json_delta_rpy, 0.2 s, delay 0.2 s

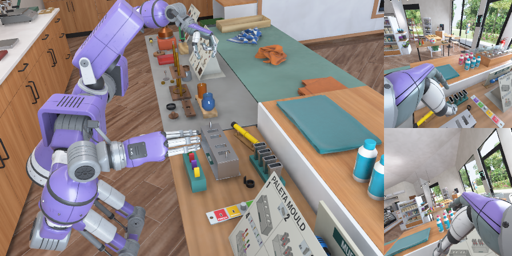R 411 -383 481, 55 72 -43, 83 -38 42, 96, tips 15 -12 123, 21 106 124, 4 106 125, -13 107 122. L 488 212 480, 5 -57 -82, -100 -3 -4, 27, tips 15 -17 124, 16 -74 125, 6 -44 74, -10 -40 66. Base. Camera 506 -1047 926, -7 85 -53, 100 3 -8

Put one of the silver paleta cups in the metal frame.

{"left": {"position": {"x": 16.6, "y": -6.6, "z": -23.9}, "rotation": {"roll": 6.0, "pitch": 0.0, "yaw": -5.6}, "grip": 0.25, "thumb": {"thumb_x": -1.0, "thumb_y": 17.1, "thumb_z": 4.0}, "index": {"index_x": -2.0, "index_y": -19.7, "index_z": 5.0}, "middle": {"middle_x": 0.0, "middle_y": 0.0, "middle_z": 3.0}, "ring": {"ring_x": -0.3, "ring_y": 0.0, "ring_z": 1.5}}}
